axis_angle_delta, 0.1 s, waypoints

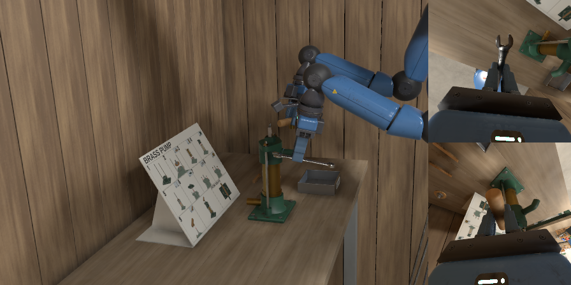R 556 -135 1056, 22 31 -92, -82 58 1, 22. L 458 198 1045, 25 -2 -97, 25 -97 8, 13. Base. Camera 126 1576 1497, 37 -89 -27, -93 -37 -6

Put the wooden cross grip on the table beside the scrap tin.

right position: -3.4 -7.8 -6.0; rotation: -0.85 0.27 0.45 0.5; gripper: 0.0
left position: -0.1 0.0 0.0; rotation: -0.23 -0.17 0.96 0.8; gripper: 0.0
base: 0.0 0.0 0.0
